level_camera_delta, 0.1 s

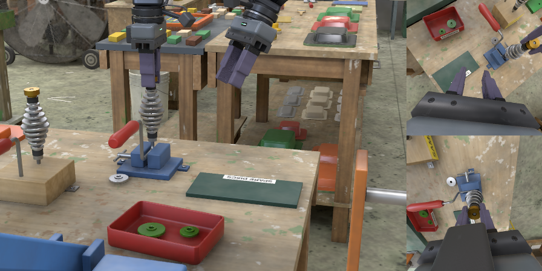R -112 313 1262, 0 100 0, 22 0 98, 27. L 53 294 1194, -43 87 -25, -50 0 87, 38. Base. Camera 513, 0 33 94, 100 0 0

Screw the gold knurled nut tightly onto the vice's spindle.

R500500501500555500473 L500500500 B500500500
